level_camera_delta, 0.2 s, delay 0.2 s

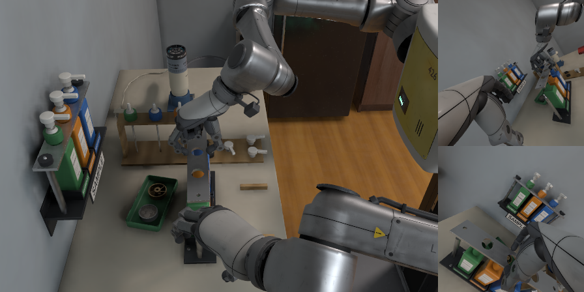R -57 640 708, -1 100 -1, -100 -1 -5, 22, tips 15 25 123, 17 77 124, 7 49 68, -11 47 60. L -22 576 411, -30 91 29, 65 42 -63, 73, tips 11 -6 134, 25 -95 135, 6 -96 136, -11 -96 131. Base. Camera 1638, -1 66 75, 100 2 0

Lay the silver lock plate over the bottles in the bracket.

R499518488500504501485t502522493i504478491m500500501r500500500 L500499501500500500501t500501500i500500500m500500500r500500500 B500500500
